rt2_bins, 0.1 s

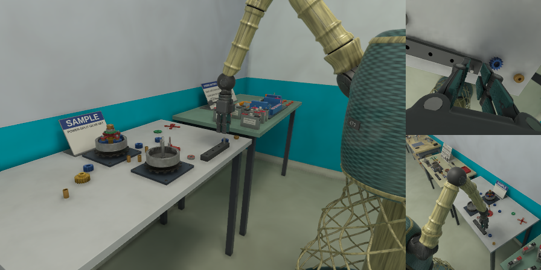R 560 -444 99, 0 -1 -100, -53 -85 0, 24. Base. Camera 715 767 483, -4 -94 -33, -100 3 3

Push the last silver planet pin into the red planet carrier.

0 127 128 125 128 128 128 200 128 128 128
